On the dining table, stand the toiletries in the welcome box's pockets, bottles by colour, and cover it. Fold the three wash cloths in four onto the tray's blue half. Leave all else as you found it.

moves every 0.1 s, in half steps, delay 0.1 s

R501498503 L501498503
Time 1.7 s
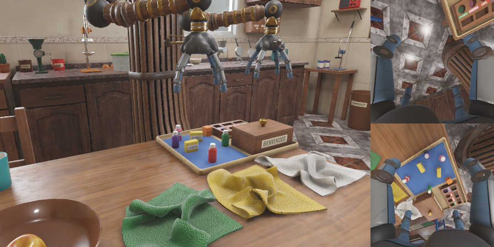C518 R514534482500600500568500573196t500390679i609500679m500609679r391500679e418470522 L602534565500600500431500427195t500610679i610500679m500390679r390500679e507471608

Ri503500499r497500499
Ri513500494r487500494
Ri523500489r477500489
Ri526500486r474500486
Ri522500486r478500486
Ri515500488r485500488
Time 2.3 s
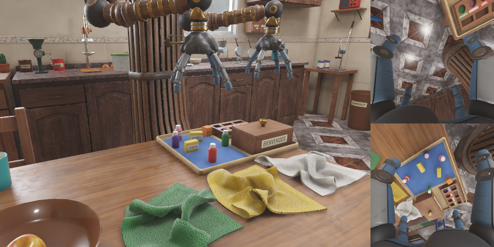C518 R514534482500600500568500573196t500390679i634500667m500609679r366500667e418470522 L602534565500600500431500427195t500610679i610500679m500390679r390500679e507471607

Ri509500492r491500492
hold
Rt500501500
R500498504500502500500t500506500m500494500
R501500506500504500500t500511500m500489500
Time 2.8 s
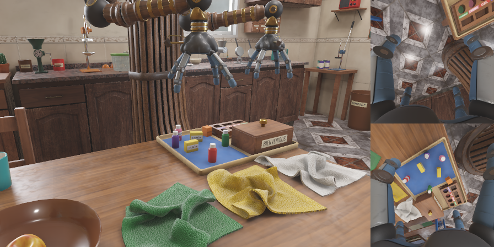C518 R514534482500600500569500573196t500391679i645500658m500609679r355500658e418470522 L602534565500600500431500427195t500610679i610500679m500390679r390500679e507471607

R502502508500508500500t500511500m500489500
R502504511500514500500t500509500m500489500
R504508512500518500500t500506500m500489500
R504510512498520499500t500505500m500489500
R503510514497522501500t500505500m500489500
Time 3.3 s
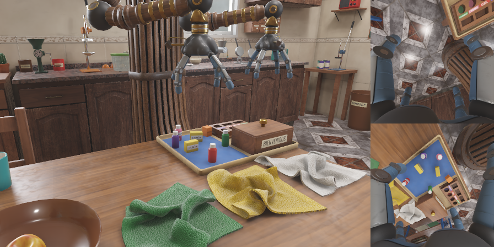C518 R514536483500600501577500564166t500406679i645500658m500591679r355500658e419473525 L602534565500600500431500427195t500610679i610500679m500390679r390500679e507471607

R506510516500522500500t500507500m500489500
R507508514500522500500t500508500m500489500
R505510515500522500500t500508500m500489500
R503510514500522500500t500508500m500489500
R505510515500522500500t500508500m500489500
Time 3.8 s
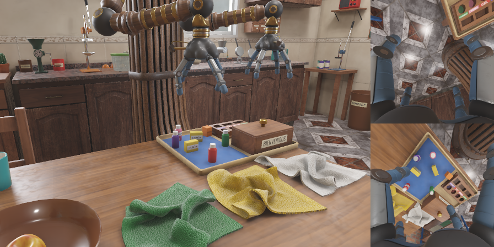C518 R516539487500600500589500546139t500417679i645500658m500575679r355500658e421478530 L602534565500600500431500427195t500610679i610500679m500390679r390500679e507471607

R505510515499522502500t500508500m500488500
R505510515499522502500t500508500m500488500
R506510513500520500500t500508500m500488500
R506510513500520500500t500510500m500487500
R505510515498522499500t500511500m500487500
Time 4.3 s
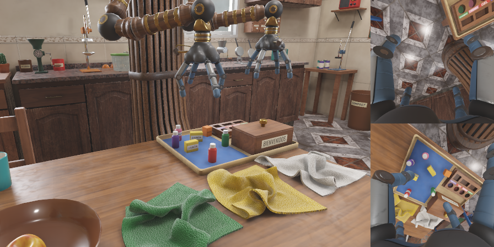C518 R517543490500600500597500526109t500429679i645500658m500558679r355500658e424483536 L602534565500600500431500427195t500610679i610500679m500390679r390500679e507471607

R505508515498522499500t500512500m500487500
R505508515500522500500t500512500m500487500
R506510513500522500500t500513500m500487500
R505512515500522500500t500513499m500488499
R505510515499522502500t500513499m500493499
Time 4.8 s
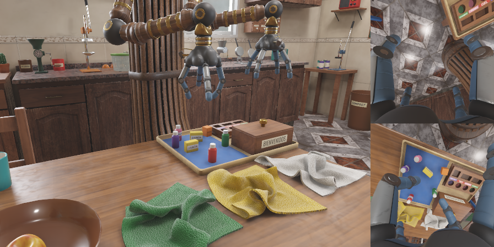C518 R519546493500600500600500504071t500448679i645500658m500539680r355500658e428487543 L602534565500600500431500427195t500610679i610500679m500390679r390500679e507471607

R505508515499522502500t500513500m500496500
R505510515500522500500t500512500m500498500
R505510515500522500500t500501499m500495498
R505510515500522500500t500509496i497500503m500483493r503500503
R505510515500522500500t500501500i501500500m500499500r499500500
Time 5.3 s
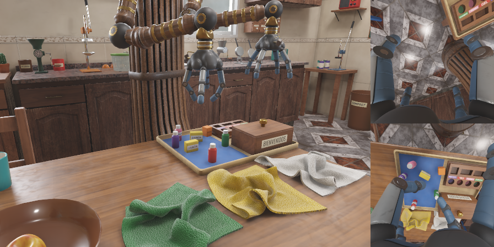C518 R520550497500600500598500480045t500464677i645500658m500528677r355500658e432492551 L602534565500600500431500427195t500610679i610500679m500390679r390500679e507471607

R506510513498522499500t500510497i497500503m500491496r503500503
R506510513498522499500t500515494i492500506m500484491r508500506
R505508515500522500500t500500502i501500499m500507503r499500499
R505508515499522502500t500494504
R505510515499522502500
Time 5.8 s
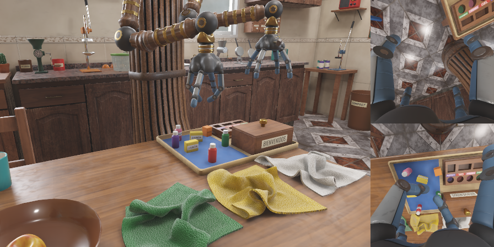C518 R522552499500600500592500461028t500474676i642500661m500521674r358500661e435494557 L602534565500600500431500427195t500610679i610500679m500390679r390500679e507471607

R505510515500520500500
R505510515500520500500e507504512
R503510514500522500500m500501500e496498495
R503512514500522500500e490494486
R504512512500522500500e489494484
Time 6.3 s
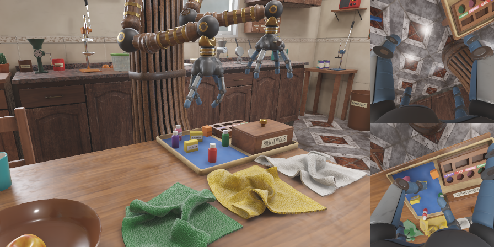C518 R523556502500600500582500443046t500467679i646500658m500533679r354500658e437496561 L602534565500600500431500427195t500610679i610500679m500390679r390500679e507471607

R506512513500522500500e491494485
R504512512500522500500e489494484
R502512511500522500500e487492482
R502512511500518500500e491494485
R501514510500512500500e493496488
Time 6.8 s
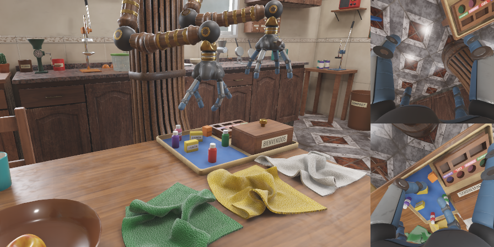C518 R524560505500600500568500427046t500467679i646500658m500533679r354500658e434494557 L602534565500600500431500427195t500610679i610500679m500390679r390500679e507471607

R502516508501508498500e497498493
R502516508
R500516507
R501516506
R501518506
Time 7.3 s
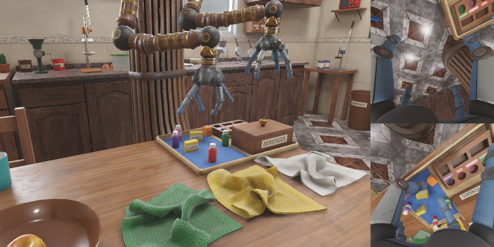C518 R525565506500600500564500423046t500467679i646500658m500533679r354500658e433493556 L602534565500600500431500427195t500610679i610500679m500390679r390500679e507471607

R500518504
R501516503
R501516503
R501516503
R499514502
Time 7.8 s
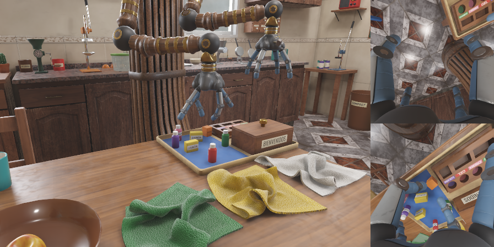C518 R525570507500600500564500423046t500467679i646500658m500533679r354500658e433494557 L602534565500600500431500427195t500610679i610500679m500390679r390500679e507471607

R499510502
R498506503
R500502504
hold
hold
hold
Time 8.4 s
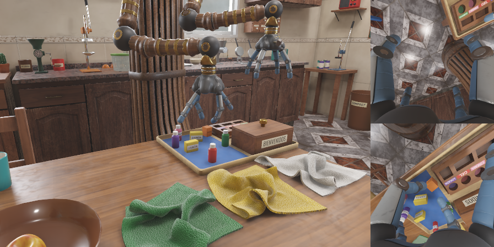C518 R525573507500600500564500423046t500467679i646500658m500533679r354500658e434494557 L602534565500600500431500427195t500610679i610500679m500390679r390500679e507471607

hold
hold
R500496504
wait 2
Rm500499500
R498502503t500502499m500497499
R498504503t500507497i496500503m500490496r504500503
R499510502t500502500i499500500m500497499r501500500
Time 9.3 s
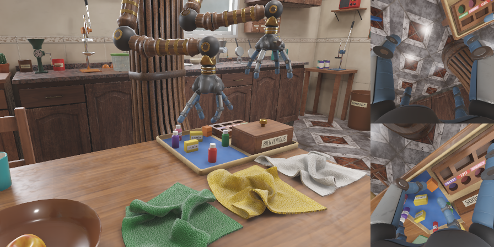C518 R525573507500600500564500423043t500468678i646500658m500531679r354500658e433494557 L602534565500600500431500427195t500610679i610500679m500390679r390500679e507471607

R501514503t500505498i496500503m500492496r504500503
R500518504t500497502i503500498m500504502r497500498
R498522503
R498524503t500497502
R501522503497500501500
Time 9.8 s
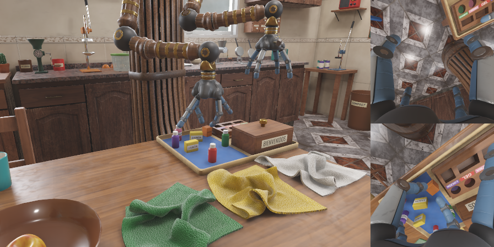C518 R525578507500600500564500423040t500470679i646500657m500529678r354500657e434494557 L602534565500600500431500427195t500610679i610500679m500390679r390500679e507471607

R498520503
R498516503
R499512502
R499508502
hold
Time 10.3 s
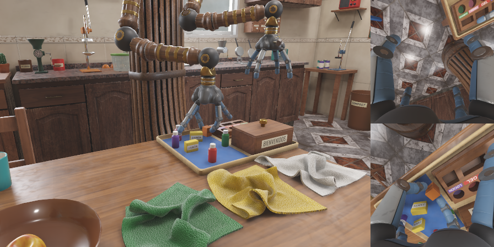C518 R524584507500600499564500423041t500469679i646500657m500530679r354500657e435494558 L602534565500600500431500427195t500610679i610500679m500390679r390500679e507471607

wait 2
Rt500506500m500495500
R501498503t500511500m500490500
Rt500503499i499500501m500496499r501500501
Rt500502500i499500500m500499500r501500500
Rt500503499m500498499
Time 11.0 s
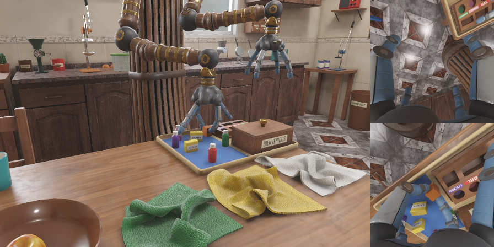C518 R525584507500600499564500423029t500476679i646500658m500524679r354500658e435494558 L602534565500600500431500427195t500610679i610500679m500390679r390500679e507471607

Rt500507498i498500501m500493498r502500501
Rt500508497i496500503m500490496r504500503
Rt500506497i494500505r506500505
Ri494500504r506500504
Ri496500503r504500503
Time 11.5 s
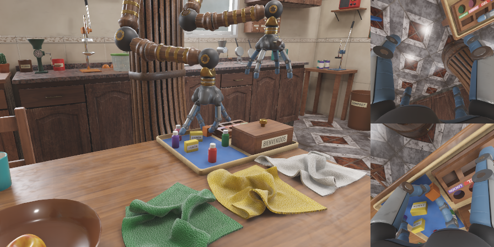C518 R525584507500600499564500423026t500478679i634500667m500523679r366500667e435494558 L602534565500600500431500427195t500610679i610500679m500390679r390500679e507471607

Ri496500502m500491496r504500502
Ri494500504r506500504
Ri496500503r504500503
Ri494500504r506500503
Ri497500502r503500501
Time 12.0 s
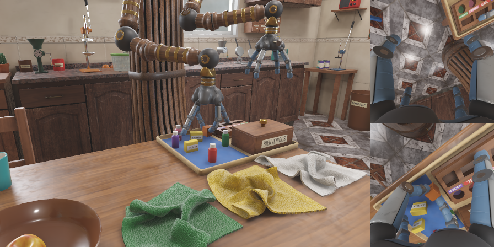C518 R525584507500600499564500423025t500478678i629500671m500523678r372500672e435494558 L602534565500600500431500427195t500610679i610500679m500390679r390500679e507471607

R499496502i499500500r501500500
R499492502r504500502
R500486504i499500501r506500503
R500478504i495500503
R499472502i496500502r504500502
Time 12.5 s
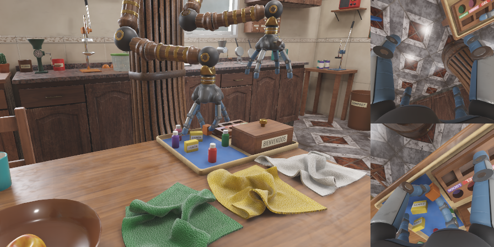C518 R525581507500600499564499423025t500478678i628500672m500523678r380500675e434494558 L602534565500600500431500427195t500610679i610500679m500390679r390500679e507471607

R499466502i501500499r504500501
R501464503
R503464507
R511472512500504500500
R520482520500510500500
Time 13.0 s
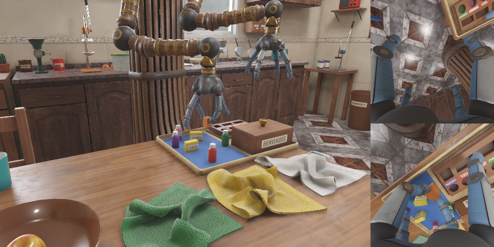C518 R525573507500600499564499423025t500478679i623500674m500523678r384500677e433494557 L602534565500600500431500427195t500610679i610500679m500390679r390500679e507471607

R527490524502512501500
R530494527500514500500
R531500529500514500500e535512530
R528502527500514500500
R525506523500510500500 L498500503
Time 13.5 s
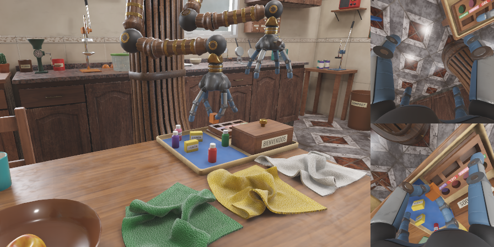C518 R533571514500600500554500416025t500478679i624500674m500523678r384500676e440496562 L602534565500600500431500427195t500610679i610500679m500390679r390500679e507471607

R516510515500506500500
R508512510
R501512506
R500510504498500499500
R501506503
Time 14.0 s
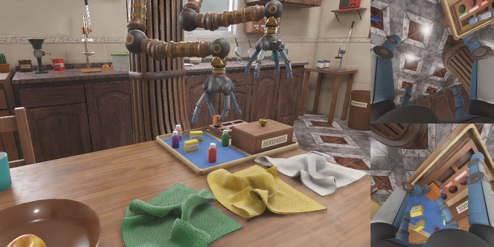C518 R536575516500600500550500414025t500478679i624500674m500523678r384500676e444498565 L602534565500600500431500427195t500610679i610500679m500390679r390500679e507471608

hold
hold
R499498502
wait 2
R498500503
R498504503
R499506502
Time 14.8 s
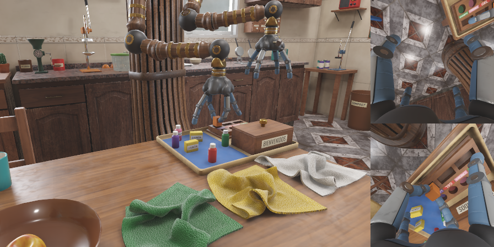C518 R536576516500600500550500414025t500478679i624500674m500523678r384500676e444498565 L602534565500600500431500427195t500610679i610500679m500390679r390500679e507471608

R499506502
R499506502
R498508503
R500508504
R501506503
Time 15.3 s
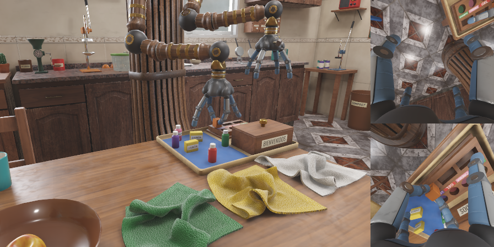C518 R536578516500600500550500414025t500478679i624500674m500523678r384500676e444498565 L602534565500600500431500427195t500610679i610500679m500390679r390500679e507471608

R501506503
R498506503
R498506503
R499506502
R501506503
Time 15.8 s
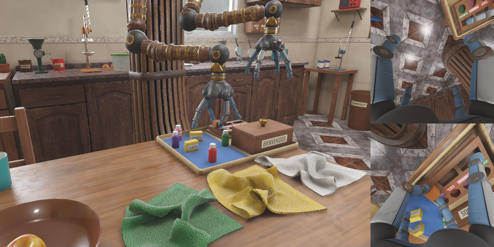C518 R536580516500600500550500414025t500478679i624500674m500523678r384500676e445498565 L602534565500600500431500427195t500610679i610500679m500390679r390500679e507471608

hold
R498498503500500500500
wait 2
R501498503t500502499i503500498m500495498
Rt500501500i501500500m500499500
Rt500499500m500501500
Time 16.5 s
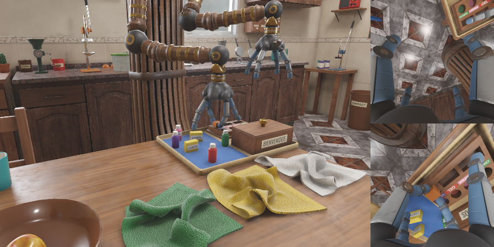C518 R536581516500600500550500413026t500478678i624500674m500523679r384500676e445498566 L602534565500600500431500427195t500610679i610500679m500390679r390500679e507471608

Rt500498500m500502500
Rt500498500m500502500
Rt500496500m500503500r498500499
Rt500495500i503500498m500504500r494500498
Rm500504500r495500498
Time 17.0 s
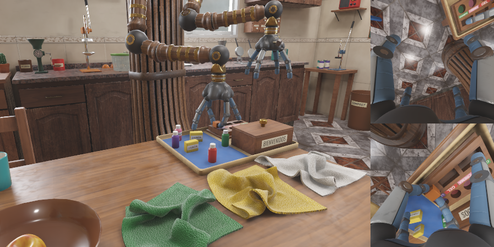C518 R536581516500600500550500413032t500475679i624500674m500526679r383500676e445498566 L602534565500600500431500427195t500610679i610500679m500390679r390500679e507471608

Rt500497500i502500499m500502500
Rt500499500i502500499
Rt500501500i500500501
Ri501500500
hold
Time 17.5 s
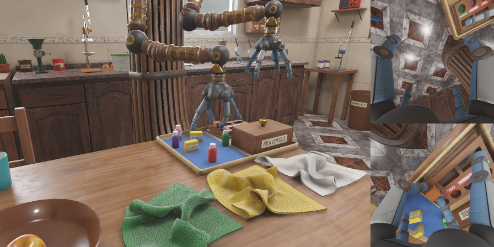C518 R536581516500600500550500414038t500471679i628500672m500529679r379500674e445498566 L602534565500600500431500427195t500610679i610500679m500390679r390500679e507471608

Ri503500498
hold
R499496502i499500501
R499492502i499500501
R500484504i507500495m500499500r489500494
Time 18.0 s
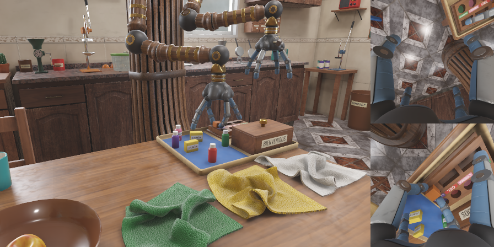C518 R536581516500600500550500413037t500473679i628500672m500529679r379500674e445498566 L602534565500600500431500427195t500610679i610500679m500390679r390500679e507471608

R500478504i508500494r484500490
R498472503t500499500i515500489r482500488
R499464502r486500489
R497462498500502500500t500501500i513500489m500499500r489500491
R490464494t500504499i507500494m500495498r496500497
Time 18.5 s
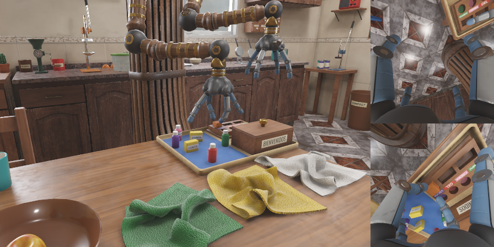C518 R536575516500600500550500414036t500472679i637500665m500528679r361500663e444497565 L602534565500600500431500427195t500610679i610500679m500390679r390500679e507471608

R479472484502508501500t500500501i506500494m500499500r496500497
R469484471502516501500t500502499i504500496m500496498r500500501
R462494464500520500500t500500501i505500495m500501501r498500499e487498494
R460498462500522500500t500502499i504500496m500498499r500500501e475492477
R461498461500522500500t500505498i502500498m500495498r504500503e478492479
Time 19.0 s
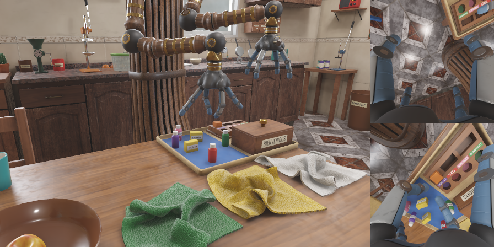C518 R529569509500600501539500408031t500474679i640500663m500525678r354500658e439496562 L602534565500600500431500427195t500610679i610500679m500390679r390500679e507471607

R461498461499522502500t500499500i508500493m500501501r500500499
R460498462499522502500t500498501r498500498
R462498464500522500500i508500493
R463500462500522500500t500499501i502500498
R462506464498520499500
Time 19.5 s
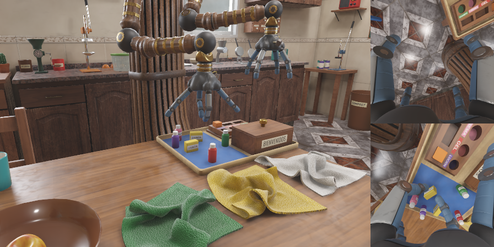C518 R519569498500600501520501402032t500474679i647500657m500525678r354500657e436496562 L602534565500600500431500427195t500610679i610500679m500390679r390500679e507471607

R471512472497516501500
R482516484
R493520496
R497520501
R498520503
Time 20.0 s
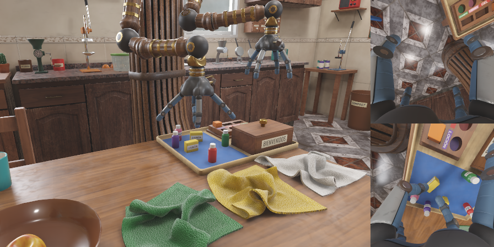C518 R512573491500600500508500400032t500474679i646500658m500526679r354500657e436496562 L602534565500600500431500427195t500610679i610500679m500390679r390500679e507471607

R498518503
R499512502
R501508503
R501504503
hold
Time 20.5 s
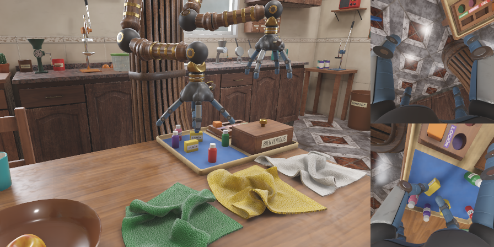C518 R512578491500600500509500400032t500474679i646500657m500526679r354500657e437496562 L602534565500600500431500427195t500610679i610500679m500390679r390500679e507471607

hold
R500500504
R500502504
R500506504
R498510503
R498512503
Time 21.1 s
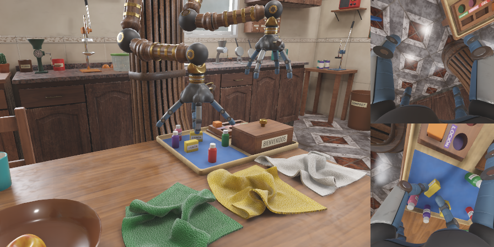C518 R512580491500600500509500400032t500474679i646500657m500526679r354500657e437496562 L602534565500600500431500427195t500610679i610500679m500390679r390500679e507471607

R501512503
R501512503
R500510504
R500506504
R501502503
